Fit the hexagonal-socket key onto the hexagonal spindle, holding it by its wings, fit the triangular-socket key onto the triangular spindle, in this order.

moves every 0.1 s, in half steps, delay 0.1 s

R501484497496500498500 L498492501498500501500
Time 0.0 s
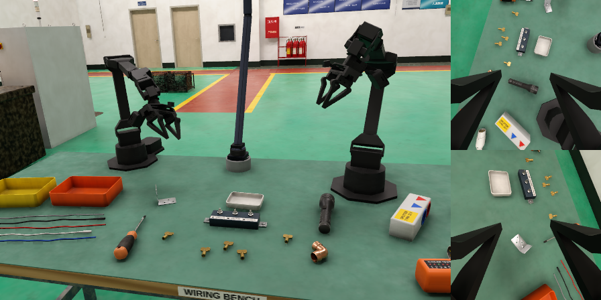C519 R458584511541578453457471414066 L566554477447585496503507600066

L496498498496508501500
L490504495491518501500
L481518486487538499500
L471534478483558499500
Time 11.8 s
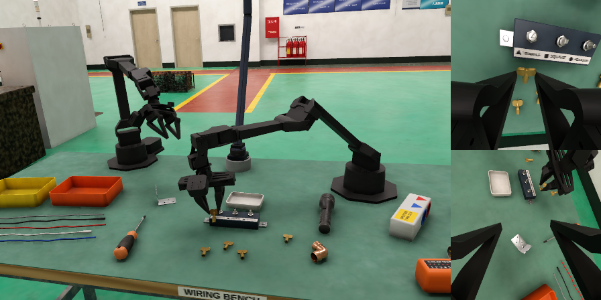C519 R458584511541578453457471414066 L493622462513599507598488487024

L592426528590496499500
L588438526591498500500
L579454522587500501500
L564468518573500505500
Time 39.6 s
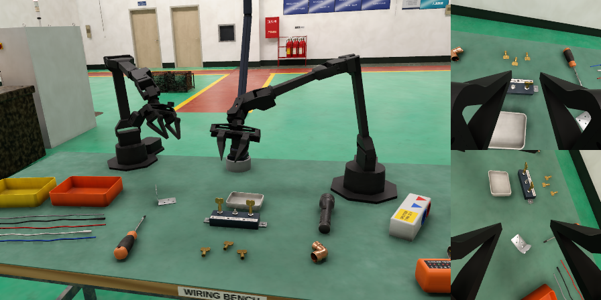C519 R458584511541578453457471414066 L502592481476560423403490523038

done
